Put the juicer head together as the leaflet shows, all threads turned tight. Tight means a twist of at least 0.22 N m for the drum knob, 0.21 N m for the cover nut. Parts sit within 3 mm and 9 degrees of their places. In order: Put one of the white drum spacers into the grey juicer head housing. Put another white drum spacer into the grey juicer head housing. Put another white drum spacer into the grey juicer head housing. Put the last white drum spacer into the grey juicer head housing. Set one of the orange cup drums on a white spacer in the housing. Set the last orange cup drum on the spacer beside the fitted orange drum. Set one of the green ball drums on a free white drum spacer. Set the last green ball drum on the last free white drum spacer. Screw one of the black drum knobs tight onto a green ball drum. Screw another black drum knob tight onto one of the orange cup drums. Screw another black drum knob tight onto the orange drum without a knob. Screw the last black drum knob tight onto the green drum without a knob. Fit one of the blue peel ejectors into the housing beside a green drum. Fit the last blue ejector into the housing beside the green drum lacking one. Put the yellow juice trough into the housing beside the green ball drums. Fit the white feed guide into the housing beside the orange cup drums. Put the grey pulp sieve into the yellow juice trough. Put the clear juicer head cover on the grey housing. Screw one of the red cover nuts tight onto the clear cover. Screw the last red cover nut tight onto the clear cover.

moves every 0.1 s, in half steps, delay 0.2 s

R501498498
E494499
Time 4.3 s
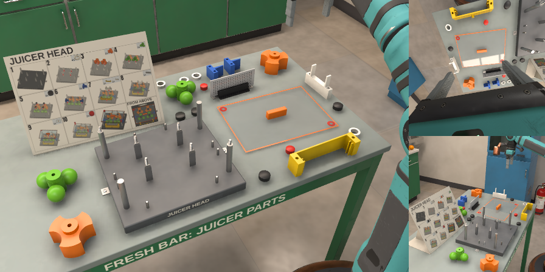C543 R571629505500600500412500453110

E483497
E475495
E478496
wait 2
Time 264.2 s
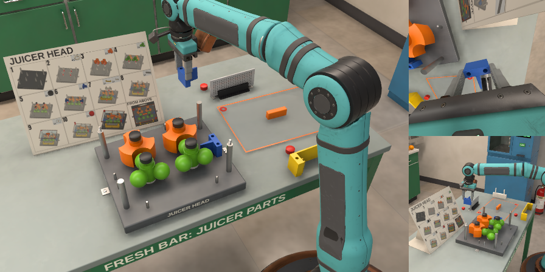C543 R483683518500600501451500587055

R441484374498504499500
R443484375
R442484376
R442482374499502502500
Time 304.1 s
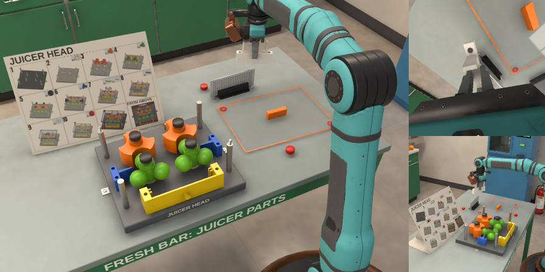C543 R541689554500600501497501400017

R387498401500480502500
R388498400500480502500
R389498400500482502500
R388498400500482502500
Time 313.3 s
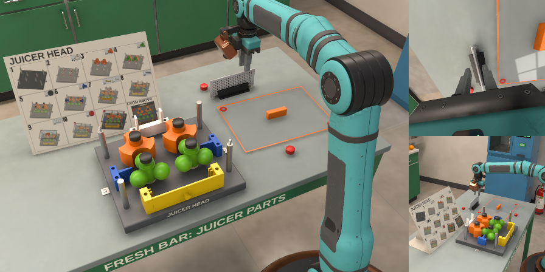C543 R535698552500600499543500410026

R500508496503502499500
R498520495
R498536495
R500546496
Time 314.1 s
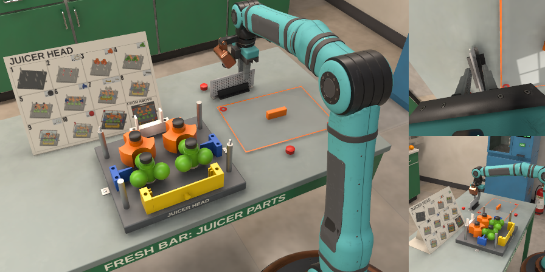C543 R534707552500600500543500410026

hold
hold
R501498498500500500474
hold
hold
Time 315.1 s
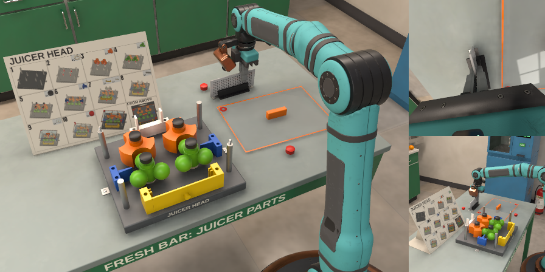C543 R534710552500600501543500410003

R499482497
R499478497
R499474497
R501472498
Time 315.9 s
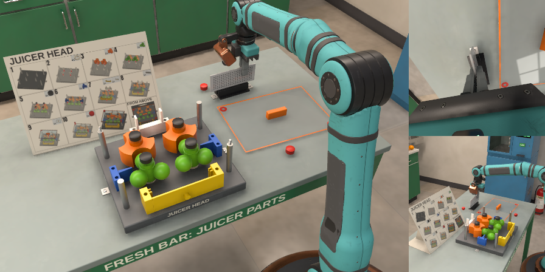C543 R534704551500600501543500410003

hold
R498488495
R496478489
R490468473
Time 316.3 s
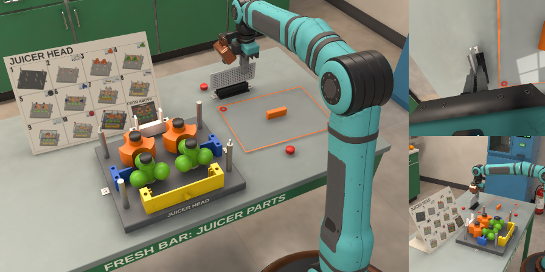C543 R534703551500600500543500410003

R486460454
R479446428
R472432409
R469422397
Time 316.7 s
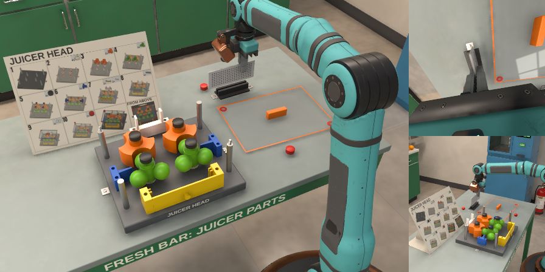C543 R532697546500600501543500410003

R466420389
R466422389
R465424386497500501500
R464436384
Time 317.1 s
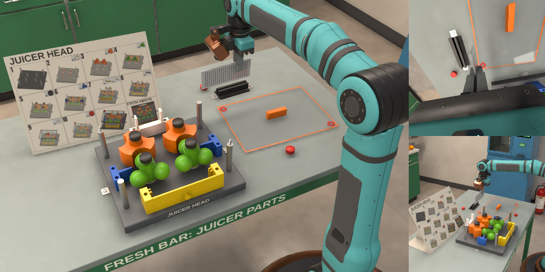C543 R527684528500600501543501410003

R462450378
R460470373
R460486368
R459496366
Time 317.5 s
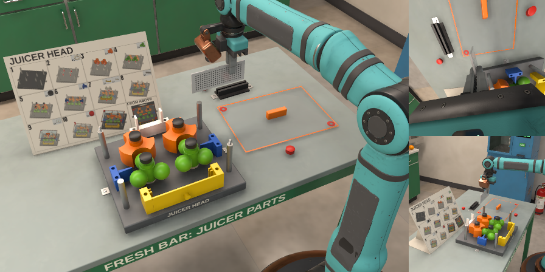C543 R520673506500600500543500410003

R460502364
R458504363
R458506363
R458506363
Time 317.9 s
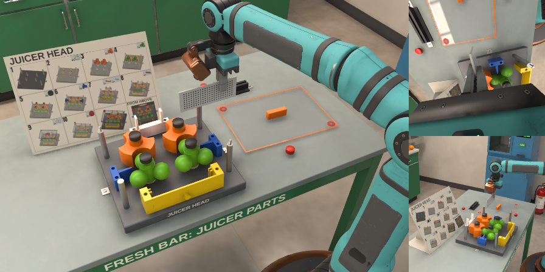C543 R512672482501600501543500410003

R458510365
R460518368
R460528373
R463544381
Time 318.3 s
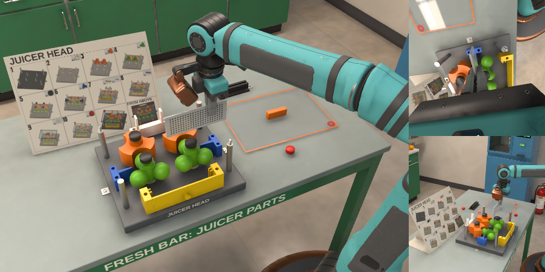C543 R505674458501600501543500410003

R467556392
R473556412
R479548432
R487530456
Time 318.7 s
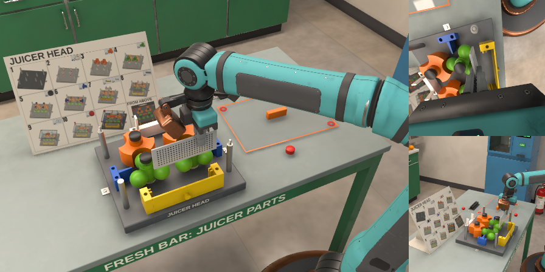C543 R498682437501600501543500410003

R494516475
hold
hold
hold
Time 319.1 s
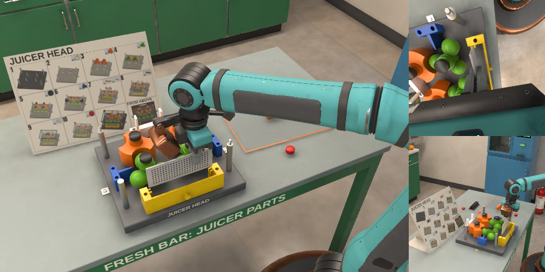C543 R496688429500600500543500410003

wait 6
R503500499
hold
hold
hold
hold
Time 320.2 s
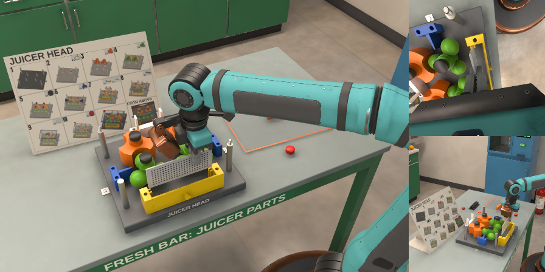C543 R496688429500600500543500410003

R502500501
R502502501502500501500
R502506501
R502508501
R503510499
R503512499
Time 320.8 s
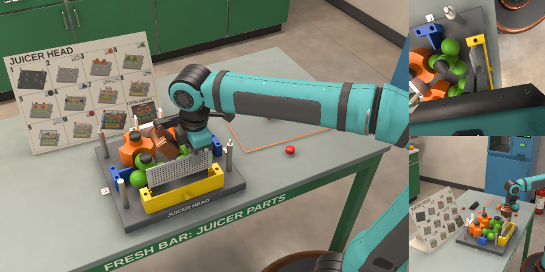C543 R496689430500600501543501410003

R501512498
R501510498
R501510498
R503510499
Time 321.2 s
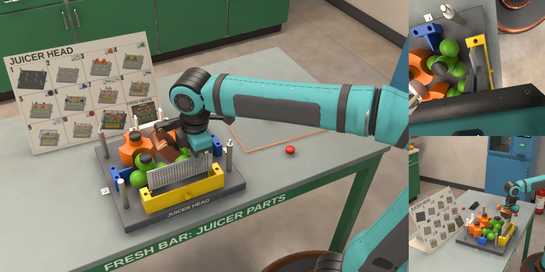C543 R496691430500600501543501410003

R503510499
R503510499
R501512498
R501512498
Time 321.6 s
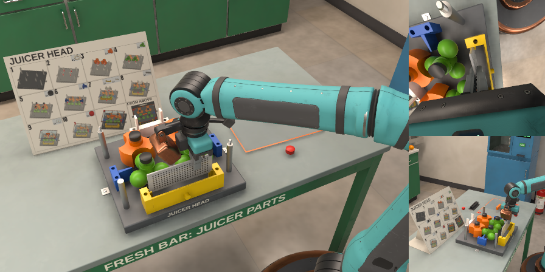C543 R496694430500600501543501410003

R500512500
R502510501
R503510499
R503510499
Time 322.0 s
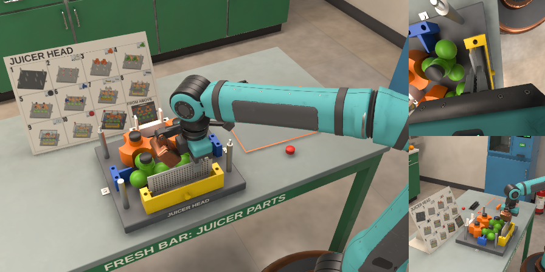C543 R496696430500600501543501410003

R501510498
R501510498
R501512498
R503512499
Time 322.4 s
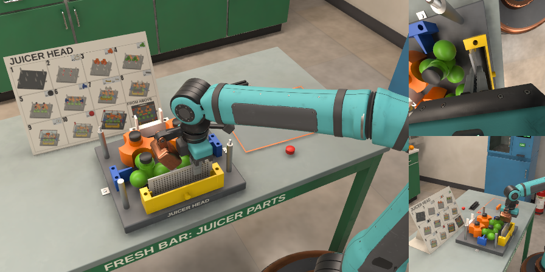C543 R496699430500600501543501410003

R503512499
R501510498
R501510498
R501510498
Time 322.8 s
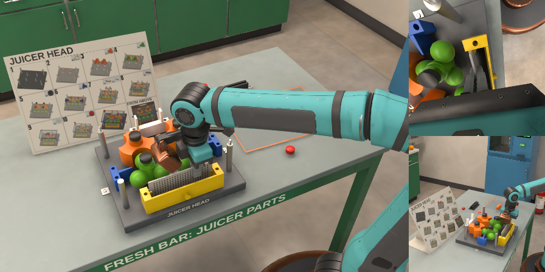C543 R496701430500600501543501410003

R503508499
R502506501
hold
hold
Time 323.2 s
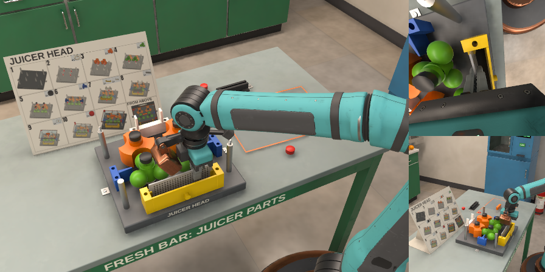C543 R496703430500600501543501410003

R501500498
hold
hold
R501500498500500500513
hold
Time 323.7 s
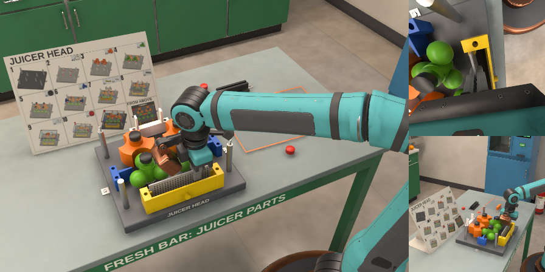C543 R496704430500600501543501410003

hold
hold
hold
hold
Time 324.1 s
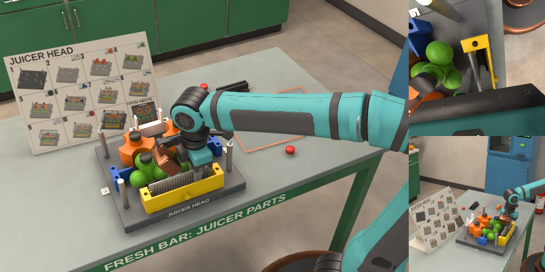C543 R496704430500600501543501410016

R503496499
R503492499
R503478499
R503456499
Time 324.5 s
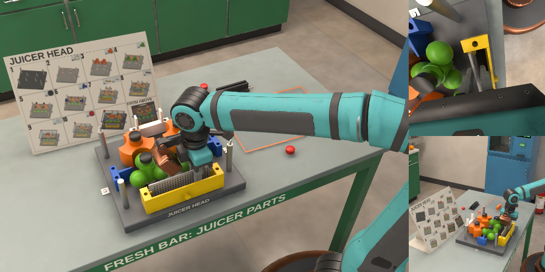C543 R496704430500600501543501410016

R506430505498500499500
R515408516
R530402534500500500523
R547410555
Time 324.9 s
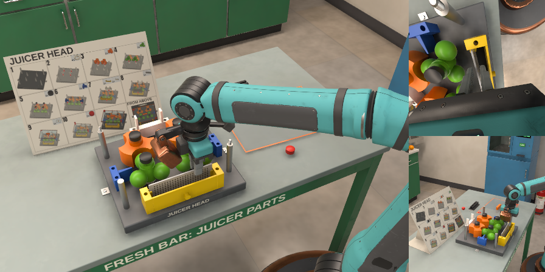C543 R497695431500600500543500410016

R563430576500502500500
R575450593
R584472604500504500500
R586492608
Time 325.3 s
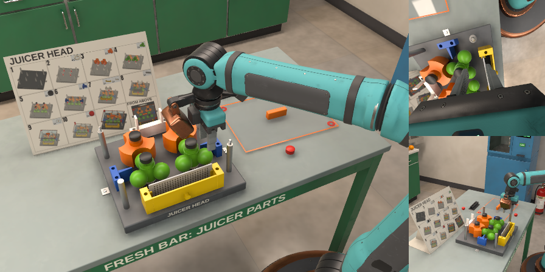C543 R505680441500600500542500409039

R587514608503504499500
R585532608
R586548606
R585558605501502498500
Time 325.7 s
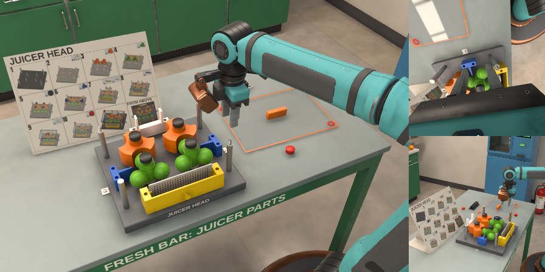C543 R520679461499600499540500409039

R584564602
R583564601501504498500
R583566601
R581564601
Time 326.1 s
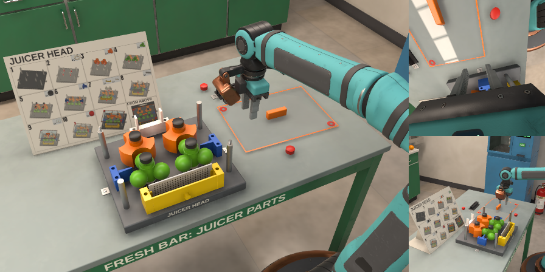C543 R535689480499600499539500408039

R580564600503502499500
R579562597
R571556585503502499500
R558546571
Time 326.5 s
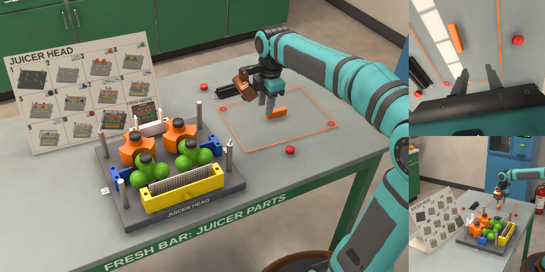C543 R549701498499600499538500407039

R541532549501502498500
R525518529
R513508511
hold
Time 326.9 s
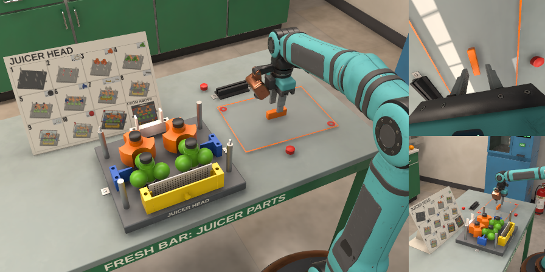C543 R559709511499600499537500407039

hold
hold
hold
hold
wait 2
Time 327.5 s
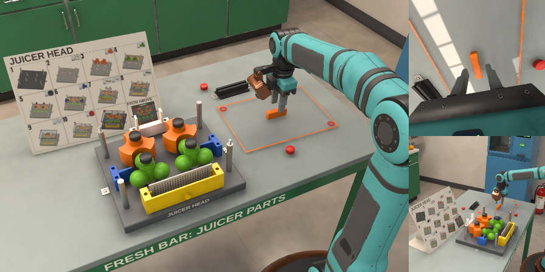C543 R560710512500600500537500407039

hold
R499498497
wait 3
R501506498
R501516498503500499500
R501528498
R501534498
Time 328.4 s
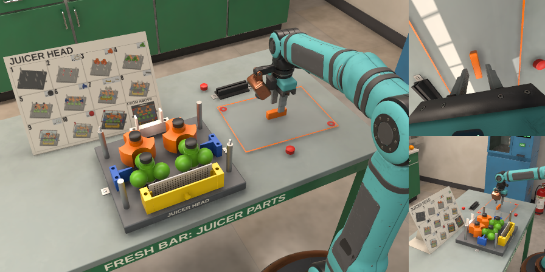C543 R560710511500600500537500407039

R501532498
R500526500
R501516498
R501508498500500500461
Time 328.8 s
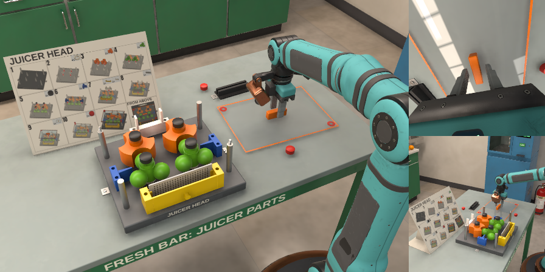C543 R560716512500600501537500407039

hold
hold
hold
hold
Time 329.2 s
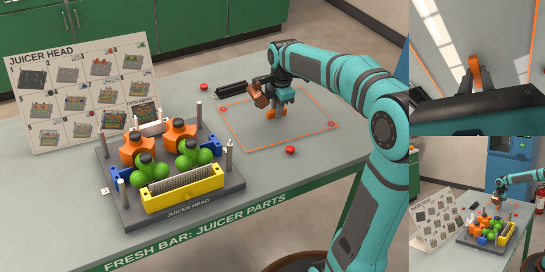C543 R560718512500600501537500407017

R499494497
R497488497
R490468492
R482442485
R469414475
R459390469
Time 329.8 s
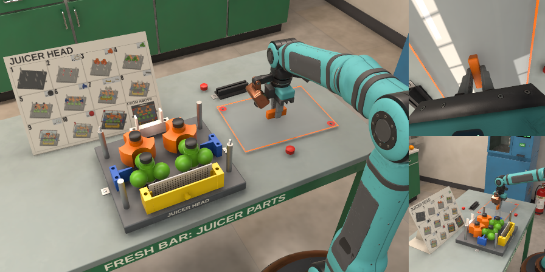C543 R560717511500600500537500407018

R451376466500498500500
R446370462
R441378458499498502500
R433390452499498502500
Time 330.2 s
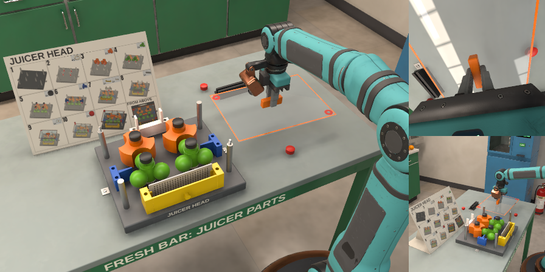C543 R553699506501600501537500407018

R422414443
R408440435500498500500
R396466426500496500500
R388482420
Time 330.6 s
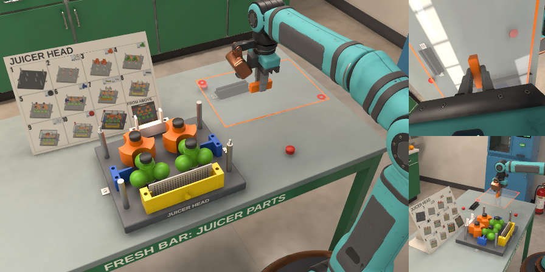C543 R541680498500600500538500407018

R383492417499496502500
R382496415
R382498415499496502500
R380498414
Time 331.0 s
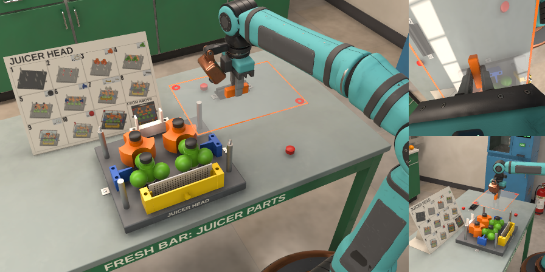C543 R521676484501600501539500408018

R381500413499496502500
R382504415
R385506418499496502500
R392510423
